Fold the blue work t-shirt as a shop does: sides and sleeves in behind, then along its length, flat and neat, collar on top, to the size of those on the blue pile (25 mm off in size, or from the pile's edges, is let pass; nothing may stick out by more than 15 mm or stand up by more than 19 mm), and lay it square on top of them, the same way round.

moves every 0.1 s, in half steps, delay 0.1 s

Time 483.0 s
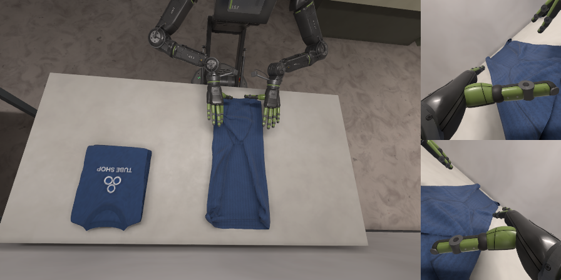C571 R528721354504592461510461409096t599481581i524618618m505654602r482643600l462623585e458693434 L587720354496592461509539592096t615507558i527360601m505347602r482355598l461376584e657694436

Rt502500497r500502497 Lt502499492
Rt502500497r500502497 Lt502499492i500498497l500500501
Rt504501495 Lt501499496l500501502
Rr500502497 Ll500501501
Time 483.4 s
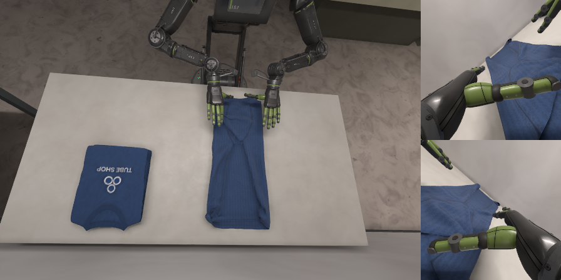C571 R528721354504592461510461409096t602483577i524619618m505654602r483643600l462623585e458693434 L587720354496592461509539592096t618506550i526360602m505347602r482355598l461375583e657694436

Rt504501494 Lt501499498i500498497l499499498
Rt504498491 Ll500500499
Rt504498491r500502497 Ll501502502
Rt504500492 Lt501499497i500498498l501502503
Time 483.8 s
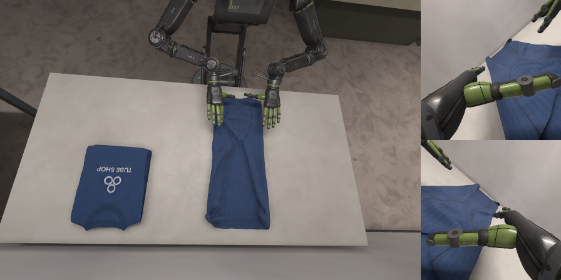C571 R528721354504592461510461409096t608488570i524619618m505654602r483642601l462623585e458693434 L587720354496592461509539592096t618505548i526361603m505347602r482355598l461376583e657694436

Rt504500491 Lt501498496
Rt504499490r499502497 Lt501498496
Rt503499491 Lt501498496i501498498
Rt503500491 Lt501499498i501498497
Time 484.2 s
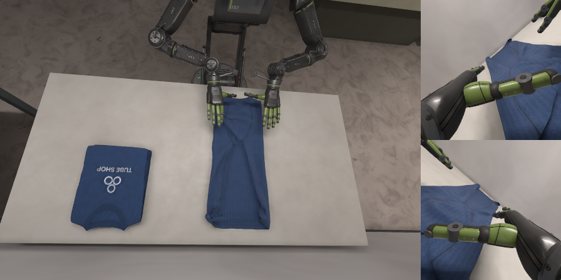C571 R528721354504592461510461409096t614493562i524619618m505654602r483641602l462623585e458693434 L587720354496592461509539592096t620503543i526359600m505347602r482355598l462377585e657694436

Rt503500490r500503497 Lt501499498
Rt503502492 Lt501499497i500498497
Rt502502493 Lt501498493i500498497
Rt502502493r500502497 Lt501498492
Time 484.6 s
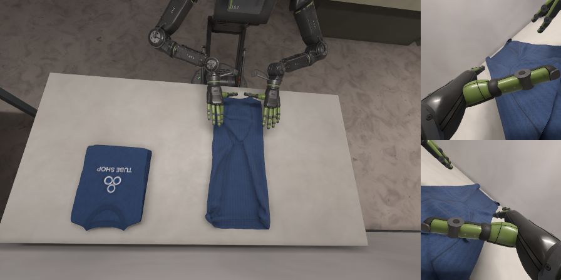C571 R528721354504592461510461409096t618494551i524619618m505654602r482644600l462623585e458693434 L587720354496592461509539592096t622499540i527360601m505347602r482355598l462377585e657694436

Rt502502494r500502497 Lt501499493
Rt501501498 Li500498498
Rt501502496r500502497
Rt502502493 Li500498497
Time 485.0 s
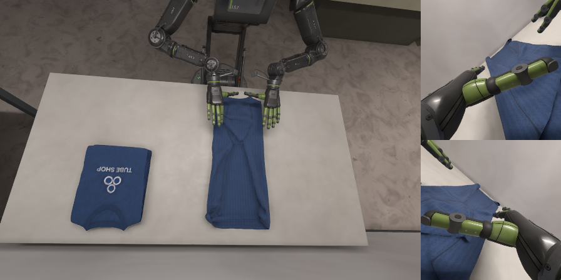C571 R528721354504592461510461409096t620497546i524619618m505654602r483642601l462623585e458693434 L587720354496592461509539592096t623495534i527359600m505347602r482355598l462377585e657694436

Li500498497
Rr500502497
Rt500498491 Li500498497
Rt500498490
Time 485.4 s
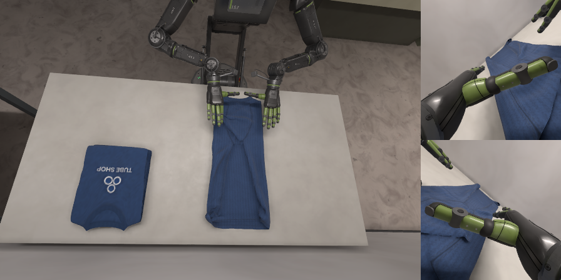C571 R528721354504592461510461409096t622503540i524619618m505654602r483641602l462623585e458693434 L587720354496592461509539592096t623495534i526360601m505347602r482355598l462377585e657694436

Rt500498493r499503497
Li500498497
Rt501501498
Rt500501499r500502497
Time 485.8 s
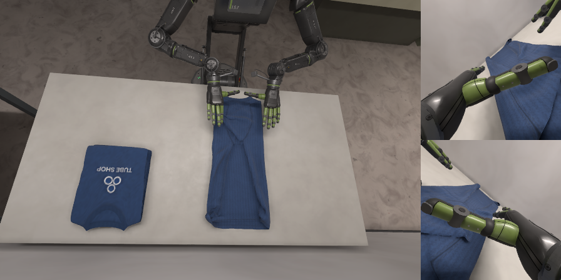C571 R528721354504592461510461409096t622503534i524619618m505654602r482643600l462623585e458693434 L587720354496592461509539592096t623495534i526361602m505347602r482355598l462377585e657694436

Rt500499499r500502497 Li501498497
hold
Ri501503498r500502497
Li500498497
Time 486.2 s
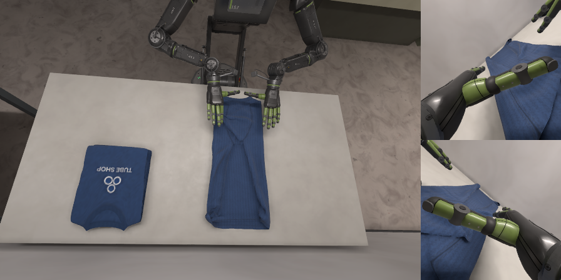C571 R528721354504592461510461409096t623503533i524619618m505654602r483642601l462623585e458693434 L587720354496592461509539592096t623495534i526361603m505347602r482355598l462377585e657694436

Ri500503498
Ri500503498r500502497
Li500497497
hold
Rr500503497
Li500498497
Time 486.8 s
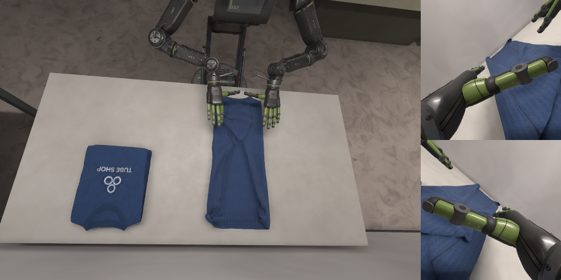C571 R528721354504592461510461409096t623503533i524619618m505654602r483642602l462623585e458693434 L587720354496592461509539592096t623495534i526359600m505347602r482355598l462377585e657694436

Li500498497
Rr500502497
Rr500502497 Li501498497
hold
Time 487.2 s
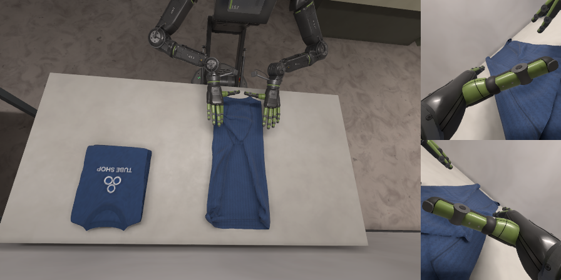C571 R528721354504592461510461409096t623503533i524619618m505654602r483643600l462623585e458693434 L587720354496592461509539592096t623496534i526360601m505347602r482355598l462377585e657694436

Rr499502497
Li500498498
hold
R499504502r500502497 L501502503
R499512502 L501512503i500498498
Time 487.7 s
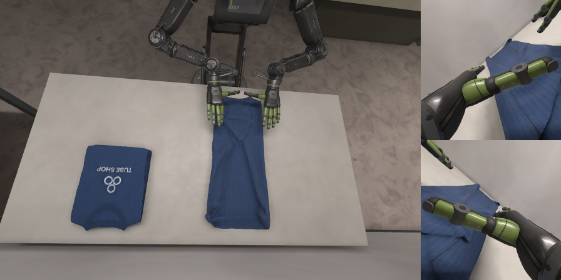C571 R528722354504592461510461409096t623503533i524619618m505654602r482642601l462623585e458693434 L587720354496592461509539592096t623496534i527358600m505347602r482355598l462377585e657694436

R501520503 L499522502i500498498e499502502
R501526503r500503497 L499528502i500498498
R500530500e503508503 L501530503i500498498
R500534500e503508503 L499532504i500498498
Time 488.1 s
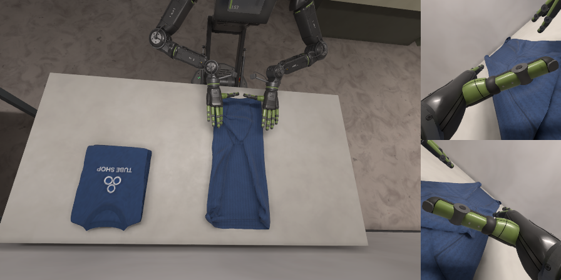C571 R528728354504592461510461409096t623503533i524619618m505654602r483643600l462623585e458695436 L587726354496592461509539592096t623496534i527356597m505347602r482355597l462377585e657696438

R499534502r500502497 L499534502i500498498
R499536504r500502497 L501534503i500498498
R499534502 L501534503i500498498
R499530502r500502497 L499532502
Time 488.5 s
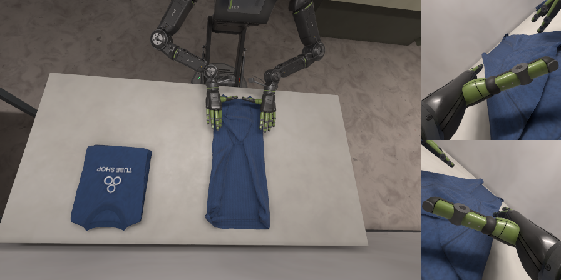C571 R528736354504592461510461409096t623503533i524619618m505654602r483643600l462623585e459698437 L587734354496592461509539592096t623496534i527354595m505347602r482355597l462377585e656699440

R501526503 L499528502
R502522501 L499522502i500501501
R501516503r499502497 L499516502
R499506502 Li500501502
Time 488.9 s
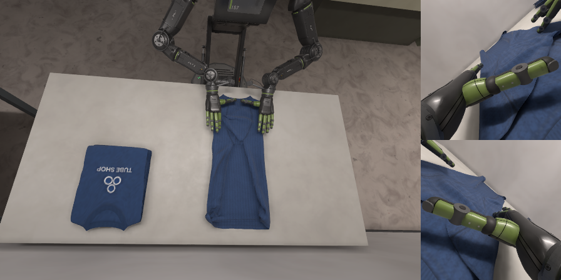C571 R528742354504592461510461409096t623503533i524620618m505654602r483642601l462623585e461701439 L587740354496592461509539592096t623496534i527355595m505347602r482355598l462377585e655701441

Li500502502
Ri500503498r500503497
hold
hold
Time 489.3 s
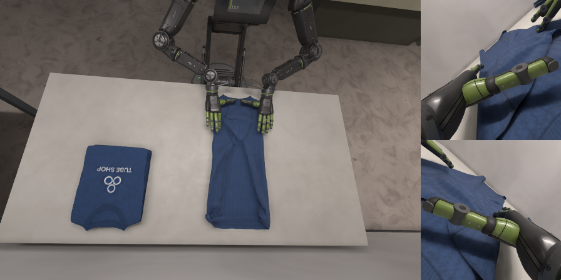C571 R528742354504592461510461409096t623503533i524620617m505654602r482643600l462623585e461701439 L587740354496592461509539592096t623496534i527357597m505347602r482355597l462377585e655702441

Rr500502497
Rr500502497
Ri501503498
Rr500502497
hold
Ri500503498
Rr500502497
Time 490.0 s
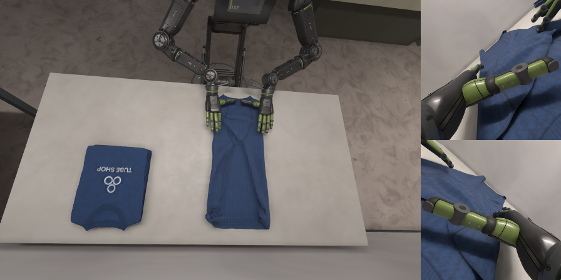C571 R528742354504592461510461409096t623503533i524621617m505654602r483642602l462623585e461701439 L587740354496592461509539592096t623496534i527357597m505347602r482355597l462377585e655701441

hold
hold
Ri500503498r499502497
hold
hold
Ri500503498r500503497
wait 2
Ri501503498r500502497
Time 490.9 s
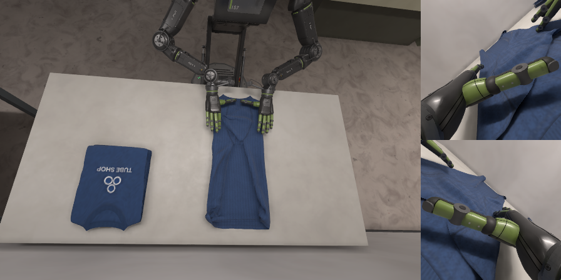C571 R528742354504592461510461409096t623503533i524623615m505654602r482643600l462623585e461701439 L587740354496592461509539592096t623496534i527357597m505347602r482355597l462377585e655701441

Rr500502497
Ri500503498
Ri500503498r500502497
Ri500503498
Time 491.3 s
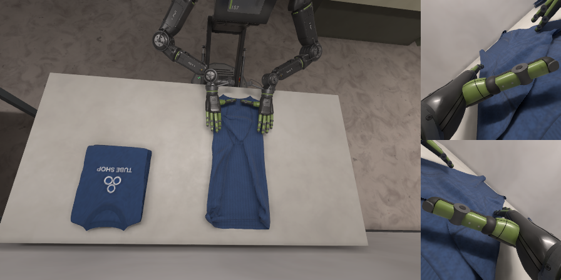C571 R528742354504592461510461409096t623503533i525626613m505654602r483643601l462623585e461701439 L587740354496592461509539592096t623496534i527357597m505347602r482355597l462377585e655701441

Ri500503498
Ri500503498r500502497
Ri500503498
Ri500503498
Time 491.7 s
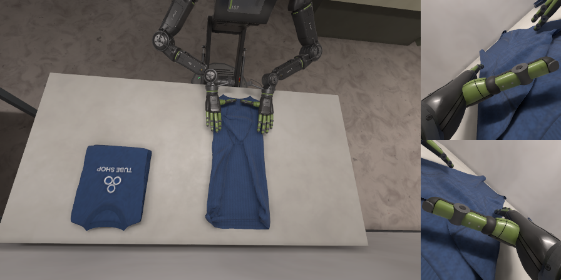C571 R528742354504592461510461409096t623503533i525630611m505654602r483642602l462623585e461701439 L587740354496592461509539592096t623496534i527357597m505347602r482355597l462377585e655701441

Ri501503498r499502497
hold
Ri500503498
Rr500503497
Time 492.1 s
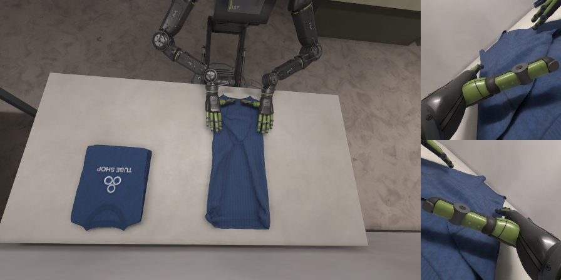C571 R528742354504592461510461409096t623503533i526633608m505654602r482641603l462623585e461701439 L587740354496592461509539592096t623496534i527357597m505347602r482355597l462377585e655701441

hold
Ri500502497
Ri501502497r500502497
Ri501503496r500502497
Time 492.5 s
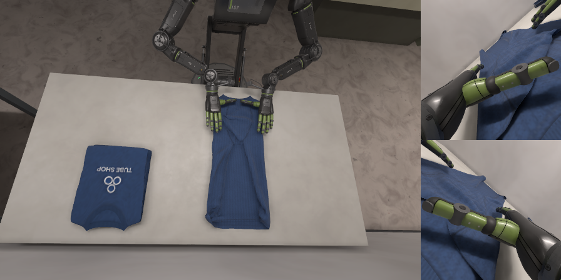C571 R528742354504592461510461409096t623503533i525635605m505654602r483643600l462623585e461701439 L587740354496592461509539592096t623496533i527357597m505347602r482355597l462377585e655701441

Ri501505495
Rr500502497
Ri500502498
Ri500501499
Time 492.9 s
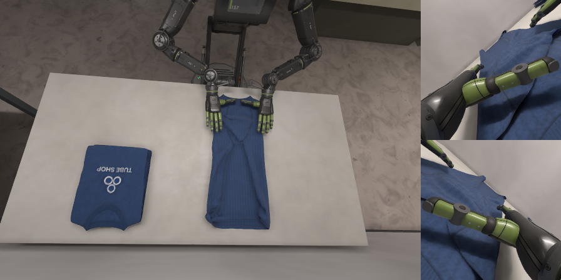C571 R528742354504592461510461409096t623503533i526640600m505654602r483642602l462623585e461701439 L587740354496592461509539592096t623496533i527357597m505347602r482355597l462377585e655701441

Ri500501499r500502497
R499502502 L501502503
R499504502 L501506503
R499508502r499503497 L499508502
R500510500 L499508502
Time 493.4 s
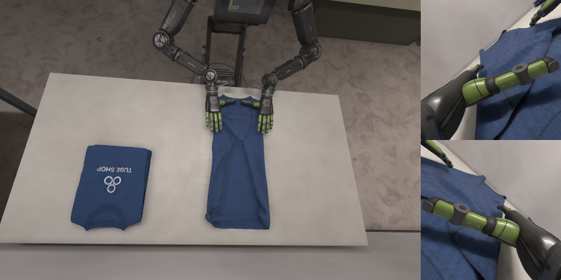C571 R528743354504592461510461409096t623503533i526641600m505654602r483641602l462623585e461701439 L587741354496592461509539592096t623496533i527357597m505347602r482355597l462377585e654702441

R499512502 L499510502
R499510502r500502497 L499512502
R501510503r500502497 L499510502
R502510501 L499508502
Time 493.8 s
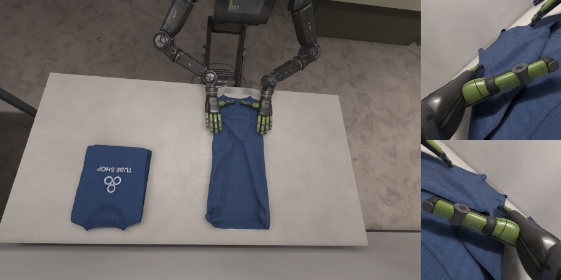C571 R528746354504592461510461409096t623503533i526641600m505654602r482643600l462623585e462702440 L587744354496592461509539592096t623496533i527357597m505347602r482355597l462377585e654703442

R500508500r500502497 L499508502
R499506502e501498496 L501506503
L499502502
Rr500502497
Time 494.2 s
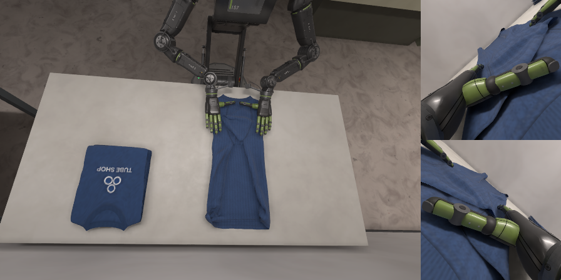C571 R528748354504592461510461409096t623503533i526641599m505654602r483642601l462623585e462702440 L587746354496592461509539591096t623496533i527357597m504346602r482355597l462377585e653704442

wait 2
Rr500503497 L501500503
R499500502 L501502503
L500504500
Rr500502497 L499504502
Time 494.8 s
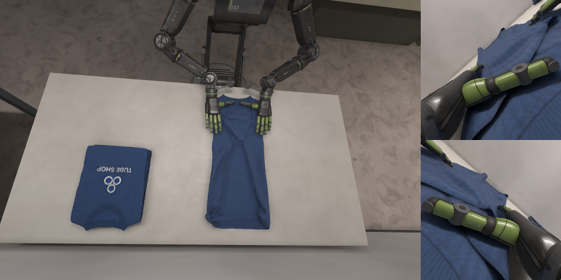C571 R528748354504592461510461409096t623503533i526641599m505654602r483644600l462623585e462703440 L587746354496592461509539591096t623497533i527357597m505346601r482355597l462377585e653704443

R501500504r499502497 L501502504
R501500509 L501500509
R501498515r500502497 L501500515e508494501
R499498521501502498500 L501500522e509496503
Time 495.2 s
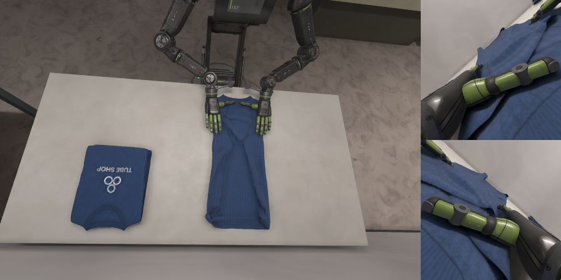C571 R528748355504592461510461409096t623503533i526642599m505654602r482643600l462623585e461703441 L587747355496592461509540591096t623497533i527356596m505345601r482355597l462377585e654704443

R499500527 L501498528
R499498534500500500500r500502497 L499498534
R500498536 L500498536
R500500536 L500498536
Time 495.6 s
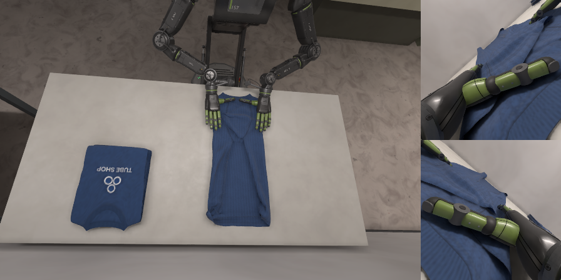C571 R528748362504592461509461409096t623503533i526642599m505654601r483642601l462623585e459704444 L587747361496592461509539591096t623497533i527356596m504345601r482355597l462377585e656705447

R499498532r499502497 L499498532
R499498527 L499498527
R500498517 L500498517
Rr500503497
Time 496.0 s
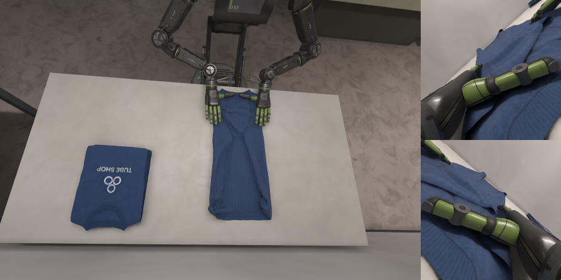C571 R528748368504592461509461409096t623503533i526642599m505654601r483641602l462623585e458705447 L587747368496592461509539591096t623497533i527356596m504346601r482355597l462377585e658705450

hold
hold
Rr500502497
Rr500502497
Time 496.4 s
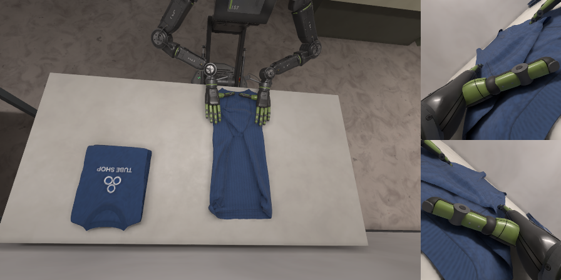C571 R528748368504592461509461409096t623503533i526642599m505654601r483644600l462623585e458705447 L587747368496592461509539591096t623497533i527356596m505346601r482355597l462377585e658705450

hold
Rr500502497 L499500502
R499498508 L499500508
R500498517e495496502 L500498517
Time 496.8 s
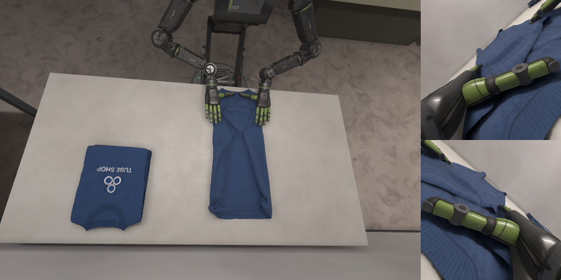C571 R528748369504592461509461409096t623503533i526642599m505654601r483642601l462623585e457705448 L587747368496592461509539591096t623497533i527356596m504346601r482355597l462377585e658705450

R500498523r500502497 L500498523
R500498525 L500498525
R498500529 L501498528
R498498529r499502497 L500500530
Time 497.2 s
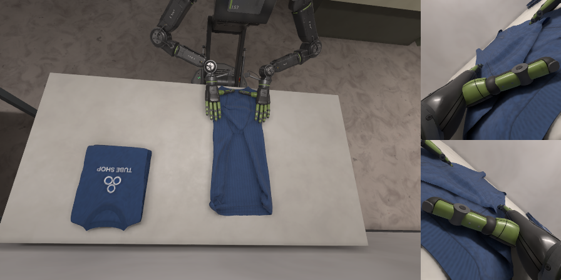C571 R528748374504592461509461409096t623503533i526642599m505654601r483641602l462623585e456705450 L587747374496592461509539592096t623497533i527356596m505346601r482355597l462377585e659706453

R500498530 L499500532
R500500530 L499498532e509496510
R500500530r500503497 L501498528
R499498527 L500498525
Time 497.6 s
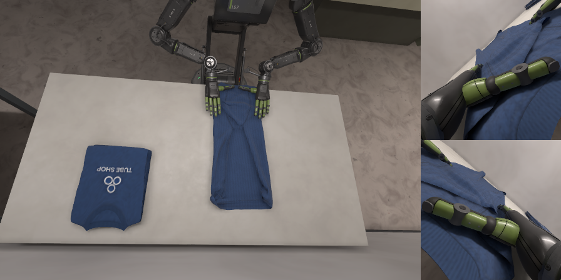C571 R528748380504592461509461409096t623503533i526642599m505654601r482641602l462623585e454706453 L587747380496592461509539591096t623497533i527356596m504346601r482355597l462377585e661706456

R500498523 L498498523
R500498519r500502497 L500500519
R500498511r500502497 L500500511
L501498504
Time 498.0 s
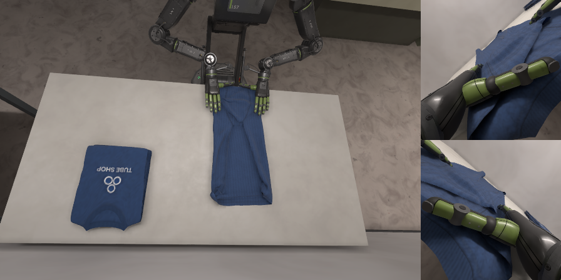C571 R528748384504592461509461409096t623503533i526642599m505654601r483642601l462623585e454706455 L587747384495592461509539591096t623497533i527356596m504346601r482355597l462377585e662706458

Rr500502497
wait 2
Rr500502497
hold
R499492502 L500492500
R499484502r499503497 L499482502
